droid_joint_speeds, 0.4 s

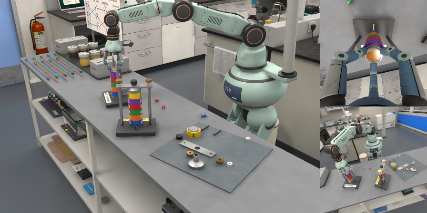R joints 25 60 38 2 78 -74, 624 -291 192, 0 0 -100, 66 75 0, 36, tips 0 -25 147, 22 13 147, -23 14 146. Torso joints 306. Base. Camera 1163 1329 783, -40 -81 -44, -89 45 -2

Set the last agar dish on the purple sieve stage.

[0.00, 0.00, 0.00, 0.00, 0.00, 0.00, 0.68, 0.000, -0.036, 0.008, 0.043, 0.021, 0.011, -0.038, 0.020, 0.011, 0.000, 0.000, 0.000, 0.000]
